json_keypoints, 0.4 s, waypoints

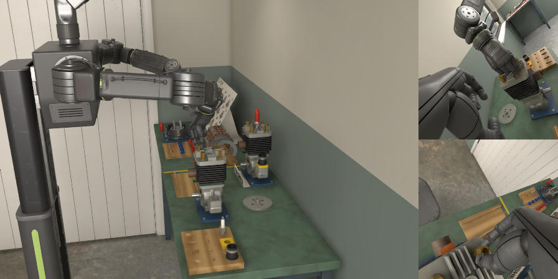R 451 36 235, 9 -23 -97, -40 88 -25, 2, tips 12 28 104, 14 49 105, 5 37 59, -8 34 53, -17 33 47. L 447 228 313, 12 -29 -95, -35 88 -31, 18, tips 14 -18 90, 14 -60 91, 5 -36 62, -8 -34 55, -18 -32 50. Base. Camera 230 -1392 776, 17 93 -34, 98 -18 -2
{"right": {"points": [439.6, 63.7, 351.7, 455.1, 26.4, 238.1, 446.3, 46.1, 232.6], "thumb": [12.0, 27.7, 104.2], "index": [13.8, 48.6, 104.9], "middle": [5.2, 36.6, 58.6], "ring": [-8.3, 33.9, 52.6], "little": [-17.4, 32.9, 47.5]}, "left": {"points": [433.0, 262.5, 427.5, 440.5, 244.9, 307.5, 453.8, 211.4, 319.3], "thumb": [13.8, -17.9, 90.3], "index": [14.0, -60.4, 91.5], "middle": [5.2, -36.5, 62.1], "ring": [-8.4, -34.1, 55.3], "little": [-18.2, -32.5, 49.8]}, "base": [0.0, 0.0, 0.000]}

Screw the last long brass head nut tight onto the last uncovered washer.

{"right": {"points": [468.7, 58.3, 352.4, 447.4, 27.4, 238.0, 458.0, 43.7, 233.4], "thumb": [14.5, 44.2, 98.4], "index": [16.2, 33.3, 98.5], "middle": [5.2, 36.6, 55.6], "ring": [-8.2, 34.0, 49.8], "little": [-17.4, 33.4, 44.6]}, "left": {"points": [432.9, 262.2, 427.6, 440.2, 244.9, 307.5, 453.7, 211.0, 319.4], "thumb": [13.8, -17.8, 90.3], "index": [14.1, -60.1, 91.4], "middle": [5.2, -36.5, 61.7], "ring": [-8.4, -34.2, 55.3], "little": [-17.4, -32.7, 50.1]}, "base": [0.1, 0.0, 0.000]}
